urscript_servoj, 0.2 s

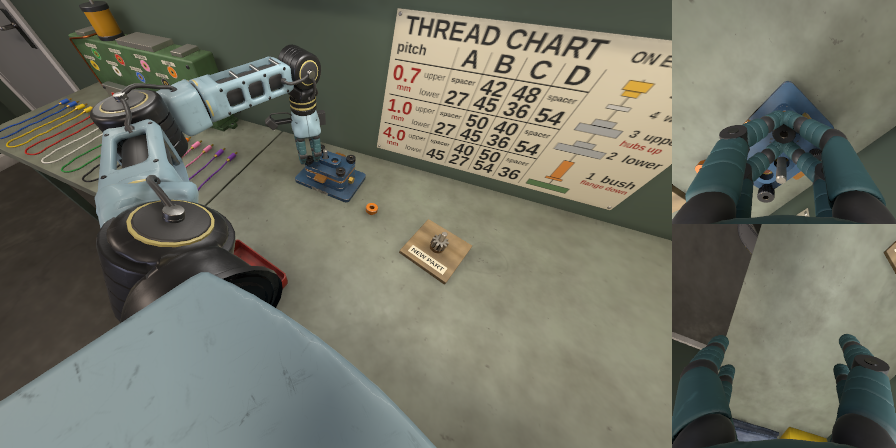R joints 168 50 -147 117 -47 86 173, 375 -249 269, -1 0 -100, 66 75 -1, 112, tips 19 -66 131, 19 66 131, -19 66 131, -19 -66 131. L joints 64 84 -63 88 -93 91 66, 432 513 86, 0 0 -100, 47 88 0, 0, tips 19 5 131, 19 -6 132, -19 -6 131, -19 5 131. Torso joints 685. Base. Head 47 52. Camera 103 55 517, 42 44 -79, 73 -68 0
servoj([2.9376, 0.8675, -2.5666, 2.0386, -0.8266, 1.5010, 3.0157]) # right
rq_move(0) # right
set_thumb([0.019, -0.066, 0.131]) # right
set_index([0.019, 0.066, 0.131]) # right
set_middle([-0.019, 0.066, 0.131]) # right
set_ring([-0.019, -0.066, 0.131]) # right
servoj([1.1152, 1.4616, -1.0909, 1.5444, -1.6207, 1.5922, 1.1557]) # left
rq_move(255) # left
set_thumb([0.019, 0.005, 0.131]) # left
set_index([0.019, -0.006, 0.132]) # left
set_middle([-0.019, -0.006, 0.131]) # left
set_ring([-0.019, 0.005, 0.131]) # left
set_torso([0.685])
set_base([0.000, 0.000, 0.0000])
set_head([0.8165, 0.9163])

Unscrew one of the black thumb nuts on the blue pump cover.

servoj([2.9355, 0.8702, -2.5702, 2.0450, -0.8318, 1.4943, 3.0179]) # right
servoj([1.1366, 1.4604, -1.1217, 1.5420, -1.6193, 1.5844, 1.8798]) # left
set_thumb([0.019, -0.005, 0.126]) # left
set_index([0.019, 0.011, 0.123]) # left
set_middle([-0.019, 0.010, 0.123]) # left
set_ring([-0.019, -0.011, 0.123]) # left
set_torso([0.688])
